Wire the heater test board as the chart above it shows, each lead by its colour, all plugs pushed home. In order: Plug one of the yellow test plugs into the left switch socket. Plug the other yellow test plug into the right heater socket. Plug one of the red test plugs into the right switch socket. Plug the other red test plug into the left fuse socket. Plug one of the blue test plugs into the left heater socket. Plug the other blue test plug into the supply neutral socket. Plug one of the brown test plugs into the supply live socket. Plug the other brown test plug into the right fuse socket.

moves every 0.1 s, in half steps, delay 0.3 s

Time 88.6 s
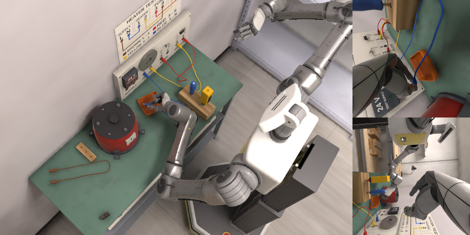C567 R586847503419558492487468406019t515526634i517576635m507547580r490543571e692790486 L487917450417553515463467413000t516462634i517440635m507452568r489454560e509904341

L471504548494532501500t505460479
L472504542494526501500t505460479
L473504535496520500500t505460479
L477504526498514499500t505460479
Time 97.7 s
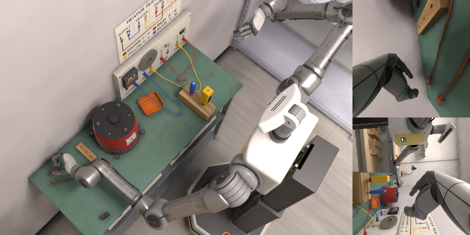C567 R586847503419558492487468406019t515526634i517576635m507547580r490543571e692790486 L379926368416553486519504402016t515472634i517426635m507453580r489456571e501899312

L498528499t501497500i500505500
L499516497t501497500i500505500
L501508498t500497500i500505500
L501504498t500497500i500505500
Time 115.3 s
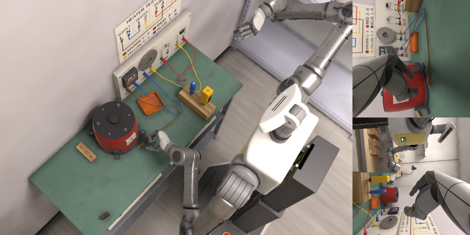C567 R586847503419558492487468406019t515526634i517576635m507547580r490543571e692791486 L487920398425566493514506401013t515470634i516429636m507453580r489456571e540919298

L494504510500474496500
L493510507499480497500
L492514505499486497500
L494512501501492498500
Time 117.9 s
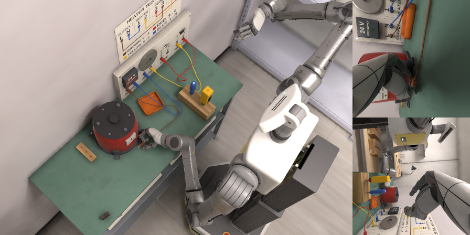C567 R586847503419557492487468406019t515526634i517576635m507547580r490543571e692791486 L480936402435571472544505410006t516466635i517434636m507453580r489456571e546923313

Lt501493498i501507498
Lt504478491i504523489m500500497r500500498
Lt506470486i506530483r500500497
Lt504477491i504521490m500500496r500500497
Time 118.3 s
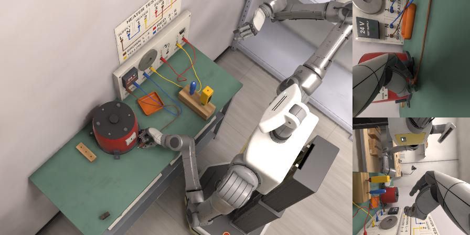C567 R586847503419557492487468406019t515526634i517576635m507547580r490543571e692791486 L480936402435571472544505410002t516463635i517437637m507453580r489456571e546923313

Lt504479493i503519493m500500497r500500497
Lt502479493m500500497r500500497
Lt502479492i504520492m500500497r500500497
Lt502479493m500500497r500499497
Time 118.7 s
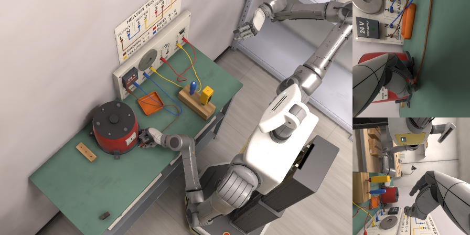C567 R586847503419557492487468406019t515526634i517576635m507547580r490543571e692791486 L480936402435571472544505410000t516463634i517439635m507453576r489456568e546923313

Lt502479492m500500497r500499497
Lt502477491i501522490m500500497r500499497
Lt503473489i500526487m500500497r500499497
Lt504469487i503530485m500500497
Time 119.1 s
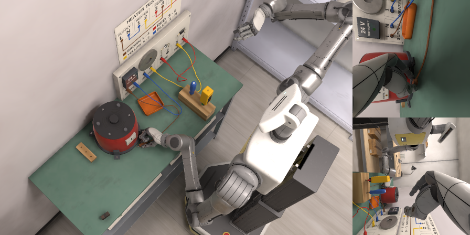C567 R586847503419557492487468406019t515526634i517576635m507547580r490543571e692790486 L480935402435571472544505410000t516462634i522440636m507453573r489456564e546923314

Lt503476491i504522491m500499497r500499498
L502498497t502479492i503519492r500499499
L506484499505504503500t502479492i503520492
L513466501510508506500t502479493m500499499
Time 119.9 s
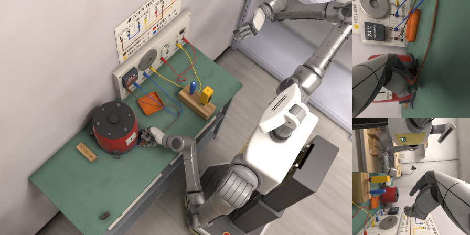C567 R586847503419557492487468406019t515526634i517576635m507547580r490543571e692791486 L483929404429568483536515408001t516463635i517439636m507451567r489454560e547923310

L526476526521528515500t504467485i507532484
L524478529520528513500t504463482i507535481
L523478535519530512500t505460479i508538477
L520478540517532510500t506458477i509540475
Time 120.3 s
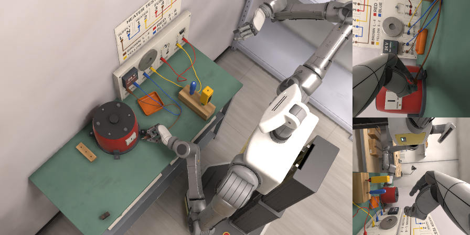C567 R586847503419557492487468406019t515526634i517576635m507547580r490543571e692791486 L489924410421561508514532406001t516462634i518440636m507451567r489454560e548922301

L518480544515534509500t506459478e462488489
L517480548516534508500t505459478e460488496
L514480553515536507500t505460478
L513480559513536506500t505459478
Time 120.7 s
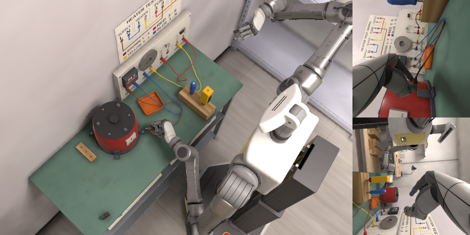C567 R586847503419557492487468406019t515526634i517576635m507547580r490543571e692791486 L493919420421553530493541409000t517461634i517439636m507451567r489454560e543920298

L511480566511536505500t505459478
L511480573508536502500t505460478
L509480581506538501500t505460478
L508480587504538500500t505460478
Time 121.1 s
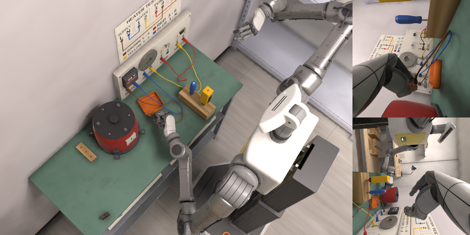C567 R586847503419558492487468406019t515526634i517576635m507547580r490543571e692791486 L496915434429546554469548418000t517461634i517439636m507451567r489454560e533917302

L508482594501538498500t505460479
L508482597498536496500t505460479
L510484598495532497500t505460479
L512486599492528498500t505460479
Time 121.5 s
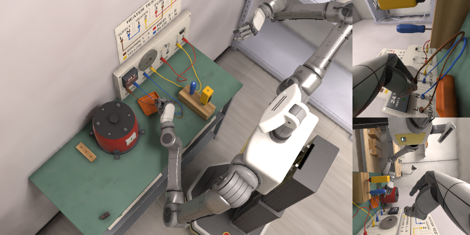C567 R586847503419558492487468406019t515526634i517576635m507547580r490543571e692790486 L499911454447543573448550431000t517461634i517439636m507451567r489454560e516910315

L515490601488526497500t505460479
L520492601486522496500t505460479
L525496600482518498500t505460479
L531502599480514502500t505460479
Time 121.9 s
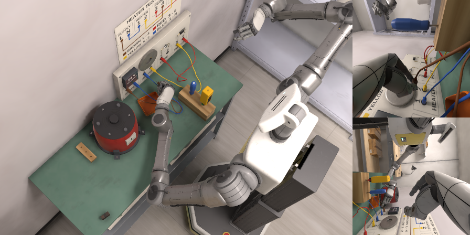C567 R586847503419558492487468406019t515526634i517576635m507547580r490543571e692790486 L502910476464549580435548441000t517461634i517439636m507451567r489454560e500897336

L537508596476508504500t505460479
L544514593474502508500t505460479
L547518583473496514500t505460479
L547522569475494518500t505460479
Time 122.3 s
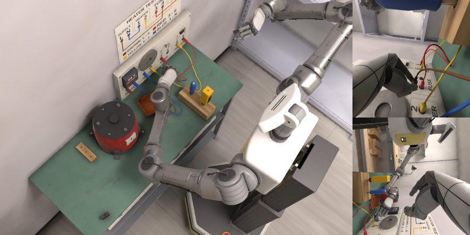C567 R586847503419558492487468406019t515526634i517576635m507547580r490543571e692790486 L509912498472560575428539442000t517461634i517439636m507451567r489454560e494881361

L536520553481492516500t505460479
L525516539484492514500t505460479
L512512526489494510500t505460478
L501506517496496507500t504460478
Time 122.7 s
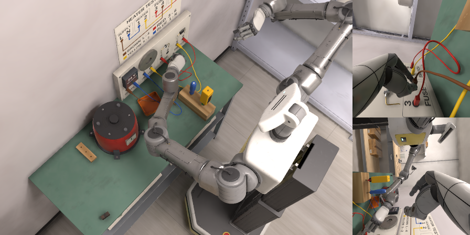C567 R586847503419558492487468406019t515526634i517576635m507547580r490543571e692790486 L519918515461568562428519433000t517461634i517439636m507451567r489454560e500865384

L498500508498498503500t504460479
Lt504462480i508539476
Lt502469486i506533483r500499499
Lt501477491i505525489m500499499
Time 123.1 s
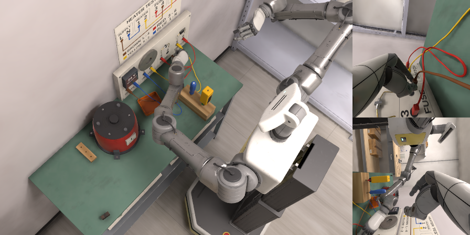C567 R586847503419558492487468406019t515526634i517576635m507547580r490543571e692790486 L519920518457569558429513431000t517461634i517439636m507451567r489454560e505861391

Lt500481493i503521491m500500499
Lt500480493
Lt501479492m500501501r500500501
Lt500480493i500520491
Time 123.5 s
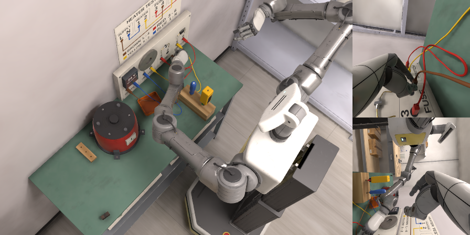C567 R586847503419557492487468406019t515526634i517576635m507547580r490543571e692790486 L519920518457569558429513431001t516462634i518440636m507450567r489453559e505861391

Lt501479493
Lt501479493
Lt502478492
Lt502478492
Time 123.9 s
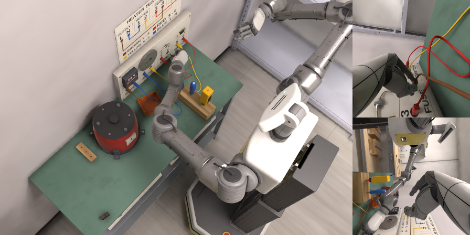C567 R586847503419558492487468406019t515526634i517576635m507547580r490543571e692790486 L519920518457569558429513431001t516463634i517440636m507451567r489453560e505861391

Lt501478492
Lt501478492
L500498496500498500500t501478492
L499494497500496500500t501478492
L497492501500494500500t501478492
L494494501t501478492
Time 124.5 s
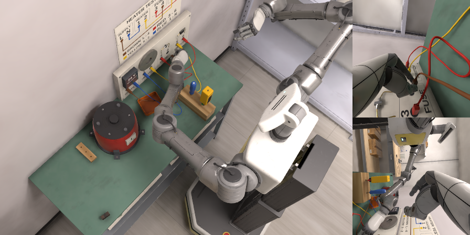C567 R586847503419558492487468406019t515526634i517576635m507547580r490543571e692790486 L519920518457569558429513431001t516463635i517440635m507451567r489453560e505861391

L493496503t501478492
L493496503t501478492
L495498504t501478492
L493498503t501478492
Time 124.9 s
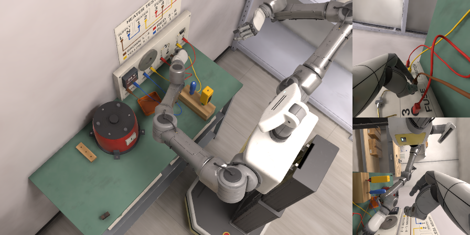C567 R586847503419557492487468406019t515526634i517576635m507547580r490543571e692790486 L518919519455569556431513429001t516463635i517440635m507451567r489453560e506860392

L493498503t501478492
L493496503t501478492
L493498503t501478492
L492498505t502476491i504521491
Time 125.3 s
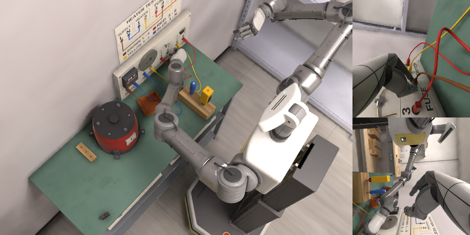C567 R586847503419558492487468406019t515526634i517576635m507547580r490543571e692790486 L516919520455569556431513429001t516463635i518440635m507451567r489453560e507860393

L492500505t502472488i504525488
L492500502t503468486i506529486
L496500500t504464483i507532482
Lt504461480i507536479
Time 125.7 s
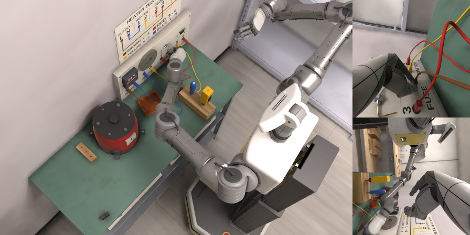C567 R587847503419557492487468406019t515526634i517576635m507547580r490543571e692790486 L515919522455569556431513429001t516463635i517440635m507451567r489453560e508860394

Lt505458478i509539476
Lt505458478
Lt505458478i509539476
Lt505459478
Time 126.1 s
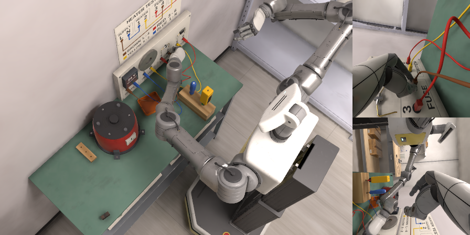C567 R586847503419557492487468406019t515526634i517576635m507547580r490543571e692790486 L515919522455569556431513429000t516462634i517440635m507451567r489453560e508860394

Lt505459478
L496500500500500500500t505459478
L491500504498502499500t504459478
L488500509498504499500t504459478
L484500511t504459478
L481502512t506459478i509540475
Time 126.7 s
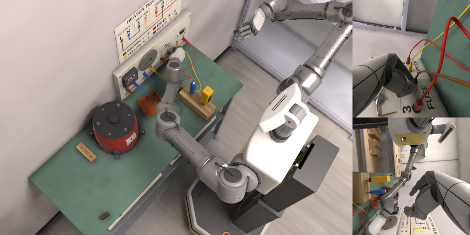C567 R586847503419557492487468406019t515526634i517576635m507547580r490543571e692790486 L515919522456570556430513429000t517462634i517440635m507451567r489453560e508859395

L484502511502500501500t506459478
Lt506459478
L490502505t506458478
Lt506458478
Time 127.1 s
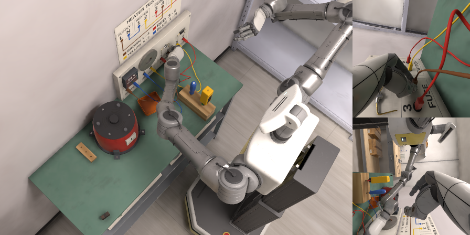C567 R587847503419557492487468406019t515526634i517576635m507547580r490543571e692791486 L514919523457570557429513430000t516462634i518441635m507451567r489453560e510859396

Lt503471488i505527486
L494500501t501493498i501507498
L497498498t500501500i500499500
L499500497
L501496494i500499500
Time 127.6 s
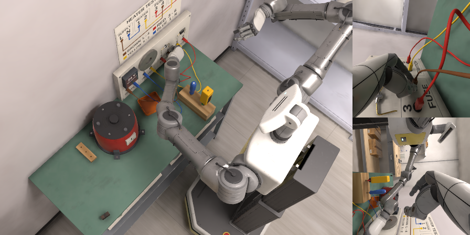C567 R587847503419557492487468406019t515526634i517576635m507547580r490543571e692791486 L514919523457570557429513430001t516463634i518440635m507451567r489453560e510859395

L508486486t500500499
L513478480t499502499i499497499
L514474478t499506499i498492499m500501505r500502504
L513474480t499509500i499488499m500501504r500501505
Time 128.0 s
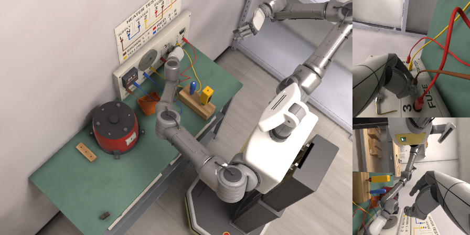C567 R586847503419558492487468406019t515526634i517576635m507547580r490543571e692790486 L514919522457570557430513430004t516465634i518438636m507451568r489453560e507859394

L509482485i499489501m500501508r500501506
L506490490t499504501r500501506
Lr500501505
Lm499500502r500502504
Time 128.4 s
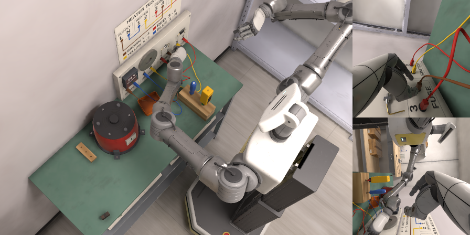C567 R586847503419557492487468406019t515526634i517576635m507547580r490543571e692790486 L517914519457570557430513430017t515473634i516427635m507453572r489454565e502855392

Lm499500502r500501503
Lm500500502
Lm500500502
L500496496m500500502
L497488482502504501500m500500502
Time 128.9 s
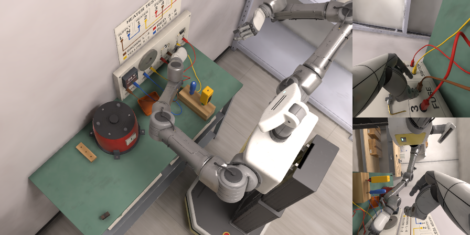C567 R586847503419557492487468406019t515526634i517576635m507547580r490543571e692790486 L517914518457570557429513430019t514474634i516424636m507453578r489456571e502854391

L495476459503508499500
L487468433506512499500
L479462412507518500500
L472460401508520498500
L470460399508520498500
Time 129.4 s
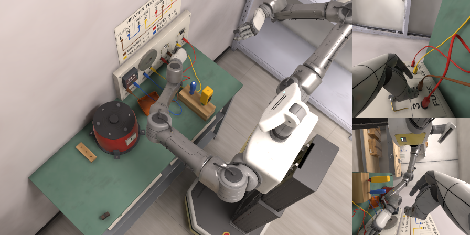C567 R586847503419557492487468406019t515526634i517576635m507547580r490543571e692790486 L516909511460568561426515434019t514474634i516424636m507453580r489456571e494852384

L469462401507518500500
L469462401506518499500
L469462401506516499500
L469464401506514499500
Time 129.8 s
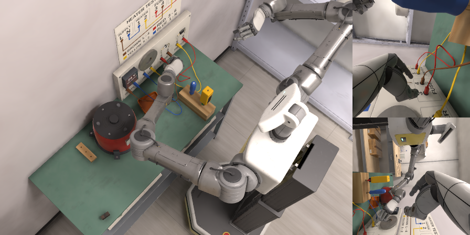C567 R586847503419557492487468406019t515526634i517576635m507547580r490543571e692790486 L511902492468565569418518445019t514474634i516424636m507453580r489456571e479850362

L469464401503514499500
L470464399503514499500
L470462399503512499500
L469462401503510499500e492480403
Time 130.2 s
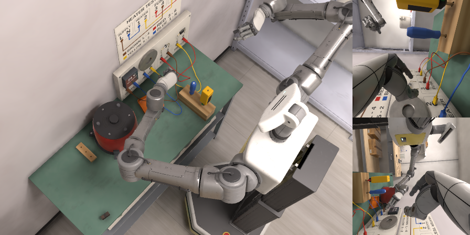C567 R586847503419557492487468406019t515526634i517576635m507547580r490543571e692790486 L505893472476562575413520455019t514474634i516424636m507453580r489456571e472845340

L469464401501508498500e497478402
L469466401501508498500
L472464401501508498500
L472462401501508498500
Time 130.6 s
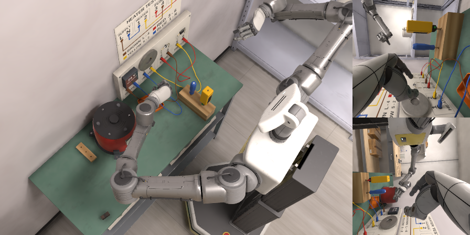C567 R586847503419557492487468406019t515526634i517576635m507547580r490543571e692790486 L499885451482560578410521462019t514474634i516424636m507453580r489456571e469840318

L472464401
L472464401501504498500
L472464401501504498500
L472464401500504500500
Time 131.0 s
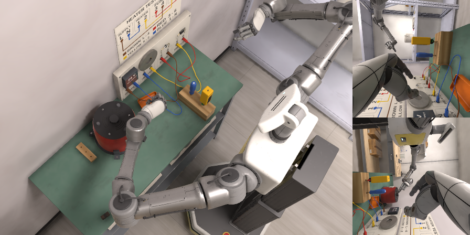C567 R586847503419557492487468406019t515526634i517576635m507547580r490543571e692790486 L493877429486559579408522467019t514474634i516424636m507453580r489456571e472833296

L472462401
L474464402498502499500
L475464400
L475464400501502498500
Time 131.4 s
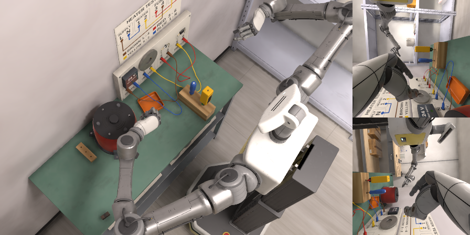C567 R586847503419557492487468406019t515526634i517576635m507547580r490543571e692791486 L487869408488559580407522469019t514474634i516424636m507453580r489456571e481825277

L475464400
L475464400
L474464402
L474464402
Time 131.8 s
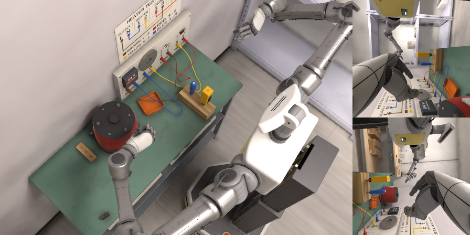C567 R586847503419557492487468406019t515526634i517576635m507547580r490543571e692791486 L482862387489559580407523470019t514474634i516424636m507453580r489456571e492814261

L475466400
L475466400
L478468409501500498500
L480472422
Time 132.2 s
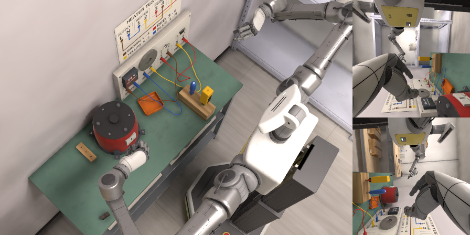C567 R586847503419557492487468406019t515526634i517576635m507547580r490543571e692791486 L476854365489559580407523470019t514474634i516424636m507453580r489456571e505802252

L485480441
L490486459500500500500
L494492475
hold
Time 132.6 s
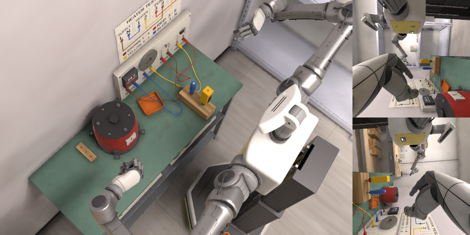C567 R586847503419557492487468406019t515526634i517576635m507547580r490543571e692791486 L471847347489558580407523470019t514474634i516424636m507453580r489456571e514795249

hold
hold
hold
hold
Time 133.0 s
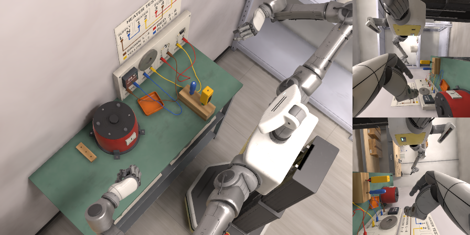C567 R586847503419558492487468406019t515526634i517576635m507547580r490543571e692791486 L470846343489558580407523470019t514474634i516424636m507453580r489456571e515794248

hold
hold
hold
hold
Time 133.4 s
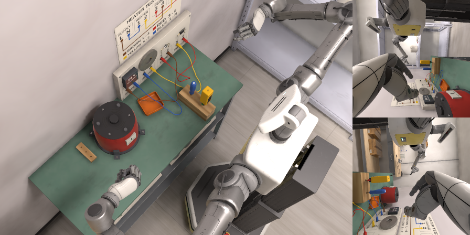C567 R586847503419558492487468406019t515526634i517576635m507547580r490543571e692791486 L470846343489558580407523470019t514474634i516424636m507453580r489456571e515794248

hold
hold
hold
hold
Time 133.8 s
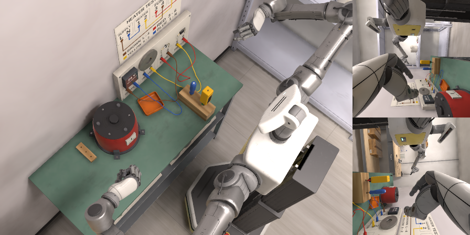C567 R586847503419558492487468406019t515526634i517576635m507547580r490543571e692791486 L470846343489558580407523470019t514474634i516424636m507453580r489456571e515794248

done
